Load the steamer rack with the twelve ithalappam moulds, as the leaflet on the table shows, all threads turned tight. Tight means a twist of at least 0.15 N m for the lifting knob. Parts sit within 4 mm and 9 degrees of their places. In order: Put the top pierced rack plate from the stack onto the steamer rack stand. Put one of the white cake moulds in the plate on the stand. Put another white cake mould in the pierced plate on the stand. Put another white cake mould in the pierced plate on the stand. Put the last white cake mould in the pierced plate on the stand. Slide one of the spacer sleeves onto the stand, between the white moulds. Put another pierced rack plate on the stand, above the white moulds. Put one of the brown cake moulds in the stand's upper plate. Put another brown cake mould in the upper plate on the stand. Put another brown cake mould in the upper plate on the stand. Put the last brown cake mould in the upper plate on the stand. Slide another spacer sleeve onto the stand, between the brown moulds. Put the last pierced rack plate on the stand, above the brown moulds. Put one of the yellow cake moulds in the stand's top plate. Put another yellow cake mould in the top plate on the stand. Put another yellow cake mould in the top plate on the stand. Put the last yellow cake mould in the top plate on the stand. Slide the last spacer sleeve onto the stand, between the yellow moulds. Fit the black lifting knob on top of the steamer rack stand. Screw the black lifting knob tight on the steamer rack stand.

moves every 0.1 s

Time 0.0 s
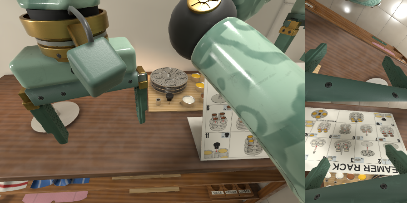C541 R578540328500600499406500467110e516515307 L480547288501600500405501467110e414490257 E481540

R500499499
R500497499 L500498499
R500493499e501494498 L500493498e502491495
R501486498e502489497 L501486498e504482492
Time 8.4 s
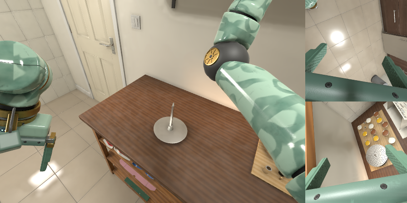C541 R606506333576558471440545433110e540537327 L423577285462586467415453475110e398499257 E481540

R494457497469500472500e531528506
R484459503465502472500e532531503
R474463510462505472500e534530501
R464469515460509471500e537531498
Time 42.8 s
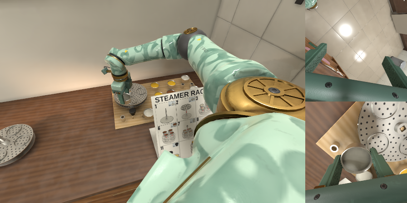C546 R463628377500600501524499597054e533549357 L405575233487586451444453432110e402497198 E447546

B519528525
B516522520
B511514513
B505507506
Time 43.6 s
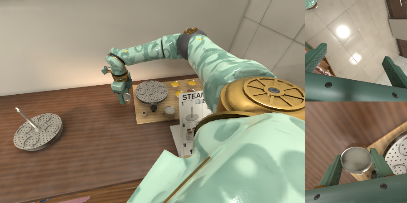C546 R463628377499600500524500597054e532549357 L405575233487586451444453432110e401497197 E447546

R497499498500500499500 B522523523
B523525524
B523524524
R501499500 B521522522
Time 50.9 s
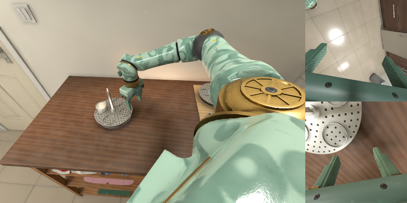C546 R478632371500600501559500581066e542550356 L405575233487586451444453432110e399497196 E447546

R544518497499511499500
R539516497500509499500
R529512497500507500500
R521509498500505500500
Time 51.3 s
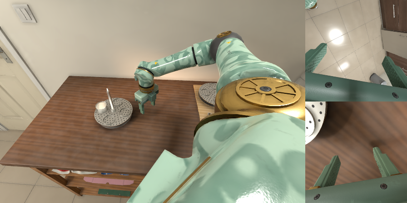C546 R493639370500600500569500573066e555551354 L405575233487586451444453432110e400497196 E447546

R511504499
hold
hold
hold
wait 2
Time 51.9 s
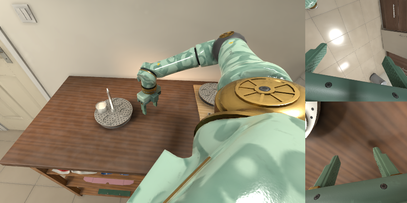C546 R494639370501600500569500572066e557551354 L405575233487586451444453432110e400497196 E447546

B496497498
B489492495
B481487492
B475483489
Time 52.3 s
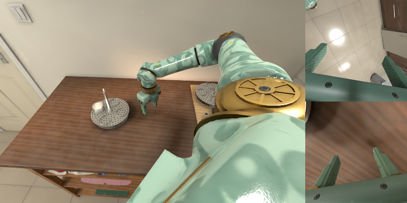C546 R495639370501600500569499572066e560551353 L405575233487586451444453432110e402497196 E447546

B469479487
B465476485
B463474484
R501500500 B463474484
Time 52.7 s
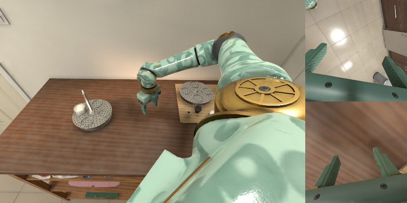C546 R495639370501600500569499572066e560551353 L405575233487586451444453432110e402497197 E447546

B465476485
B470479487
B475483489
B482487492
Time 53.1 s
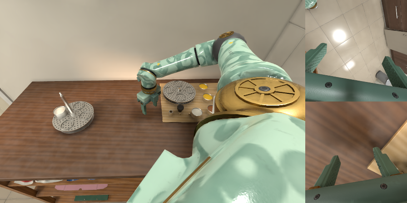C546 R494639370500600500569500572066e556551354 L405575233487586451444453432110e399497196 E447546

B490493496
B495496498
B493494497
B488489494
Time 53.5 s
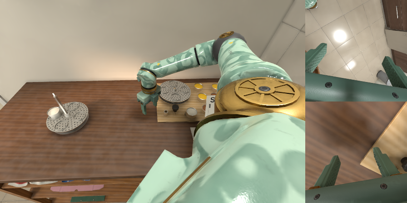C546 R495639370501600500569499572066e558551354 L405575233487586451444453432110e401497196 E447546

B481484491
B475479489
B471475487
B469472485
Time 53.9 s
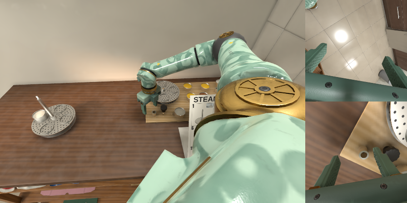C546 R494639370501600500569499572066e556551354 L405575233487586451444453432110e400497196 E447546

B468472485
B468472485
B470474486
B473477488
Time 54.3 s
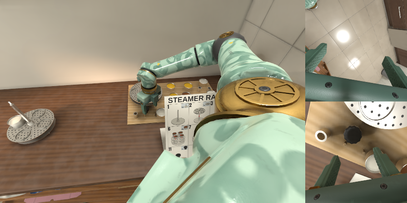C546 R494639370501600500569500572066e559551353 L405575233487586451444453432110e401497197 E447546

B478482490
B485487493
B492493496
hold
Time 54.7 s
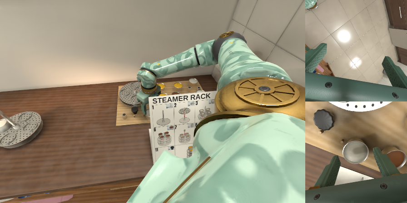C546 R494639370500600500569500572066e556551354 L405575233487586451444453432110e399497196 E447546

hold
hold
hold
R501500500
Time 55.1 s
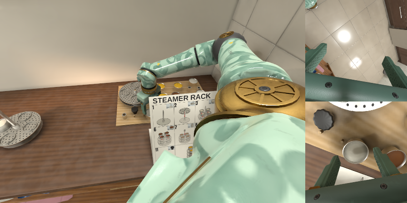C546 R494639370501600500569500572066e556551354 L405575233487586451444453432110e400497196 E447546

R501504499
R501509497
R501514497500501501500
R501517498
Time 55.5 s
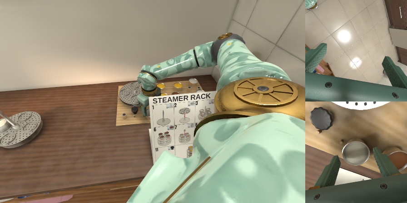C546 R495642370500600500570500572066e556552354 L405575233487586451444453432110e400497196 E447546

R501516499
R501513500
R500507500
hold
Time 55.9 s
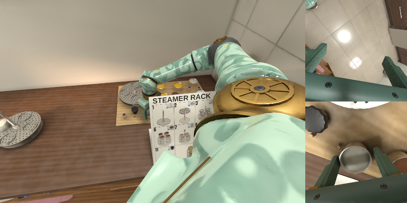C546 R495648369500600500570500571066e554554354 L405575233487586451444453432110e400497196 E447546

hold
hold
R500499500500500500484
hold
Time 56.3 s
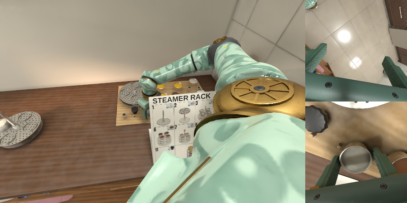C546 R495648369500600500570500571054e554554354 L405575233487586451444453432110e400497196 E447546

hold
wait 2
R500494500500500500494
R498487502
R494480507500502500500
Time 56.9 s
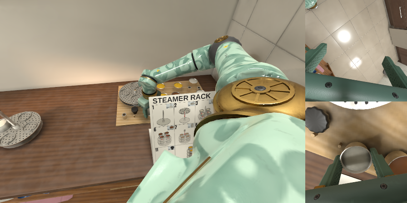C546 R494646370500600500570500571054e555553354 L405575233487586451444453432110e400497196 E447546

R489476513500504500500
R484474521500506499500
R480474526500507499500
R480477525500507500500
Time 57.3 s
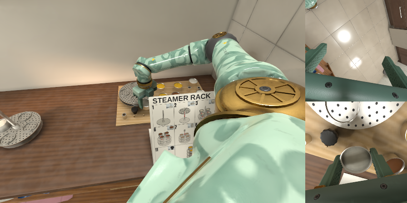C546 R488636378500600500575500566054e550551355 L405575233487586451444453432110e400497196 E447546

R482481522500506500500
R487485517501505500500
R491489512
R495494506501502500500
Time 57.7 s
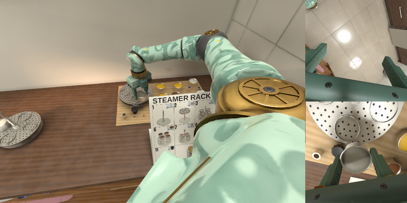C546 R483630385500600500580500560054e544550356 L405575233487586451444453432110e400497196 E447546

hold
R500499499500500500500
hold
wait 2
B502502501
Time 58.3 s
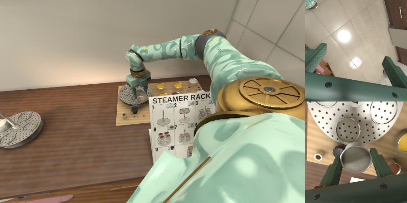C546 R482629386500600500580500560054e544550356 L405575233487586451444453432110e400497196 E447546

B506505503
B511510505
B516514508
B520517510
